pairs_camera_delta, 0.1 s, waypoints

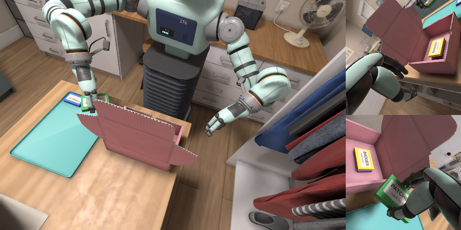R -240 -43 544, -14 58 80, 31 80 -52, 51, tips 13 7 105, 17 70 105, 3 71 105. L 128 45 546, -31 64 70, 79 -24 56, 34, tips 13 -16 104, 18 -62 106, 3 -62 105. Base. Camera 1439, 14 -58 -80

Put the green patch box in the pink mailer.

R: position x=+59 y=+21 z=-5 rotation rx=-2.6 ry=+9.6 rz=+13.8 grip=-14 thumb thumb_x=+1 thumb_y=+16 thumb_z=-2 index index_x=+0 index_y=-11 index_z=-1 middle middle_x=+0 middle_y=-7 middle_z=-1 | L: position x=+0 y=+0 z=+0 rotation rx=-0.2 ry=+0.0 rz=+0.3 grip=-1 thumb thumb_x=+0 thumb_y=+0 thumb_z=+0 middle middle_x=+0 middle_y=+1 middle_z=+0 | base forward=-1 left=+0 turn_left=+0.1
